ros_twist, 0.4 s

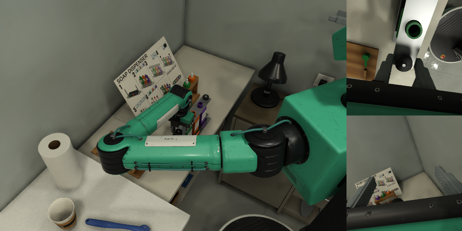R 499 -387 531, 89 46 -7, 43 -87 -22, 110. L 468 310 158, 0 0 -100, -76 -65 0, 40. Base. Camera -261 656 1136, 62 -27 -74, -39 -92 1

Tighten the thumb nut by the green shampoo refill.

right_twist: {linear: {x: 0.000, y: 0.000, z: 0.000}, angular: {x: 0.00, y: 0.00, z: 0.00}}
right_gripper: {position: 0.110}
left_twist: {linear: {x: 0.001, y: 0.000, z: 0.000}, angular: {x: -0.01, y: -0.02, z: 2.18}}
left_gripper: {position: 0.040}
cmd_vel: {linear: {x: 0.000, y: 0.000}, angular: {z: 0.000}}
